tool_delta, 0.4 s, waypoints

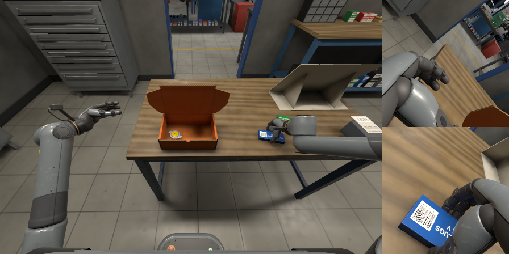R 401 574 447, 0 100 0, 21 0 98, 51, tips 17 14 124, 27 81 125, 6 81 124, -16 81 121. L -308 401 453, 88 15 44, 47 -30 -83, 72, tips 16 -3 124, 28 -91 125, 6 -91 125, -17 -91 121. Base. Head 0 49. Camera 1391, 0 75 66, 100 0 0

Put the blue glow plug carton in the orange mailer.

R502500423500500500485t501515498i499492499m500493499r500499500 L500500500500500500501t500499500i500500500m500499500r500500500 B500500500 E503500
